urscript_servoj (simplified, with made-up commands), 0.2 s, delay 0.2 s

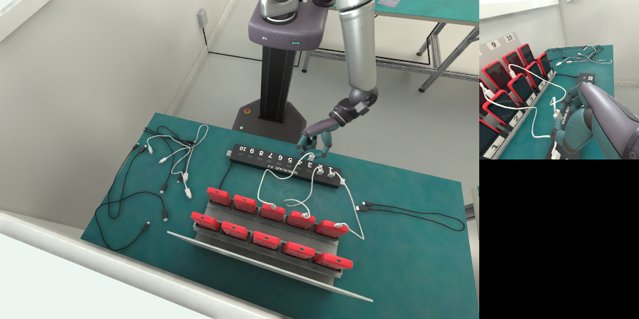R joints -35 57 12 93 95 -66 27, 578 228 121, 74 7 -66, 9 -100 0, 5, tips 17 32 108, 18 58 108, 7 45 62, -10 43 55, -22 42 51. Torso joints 741. Base. Camera 937 137 754, -42 -18 -89, -29 96 -6
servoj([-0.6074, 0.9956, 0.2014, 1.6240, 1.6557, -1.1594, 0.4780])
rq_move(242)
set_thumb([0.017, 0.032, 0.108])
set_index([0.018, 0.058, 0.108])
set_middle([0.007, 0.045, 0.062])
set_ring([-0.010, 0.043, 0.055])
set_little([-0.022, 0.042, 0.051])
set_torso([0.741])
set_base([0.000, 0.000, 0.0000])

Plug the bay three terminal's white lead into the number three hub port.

servoj([-0.6417, 1.1443, 0.1952, 1.5136, 1.6552, -1.1832, 0.5298])
rq_move(255)
set_thumb([0.017, 0.041, 0.103])
set_index([0.021, 0.048, 0.102])
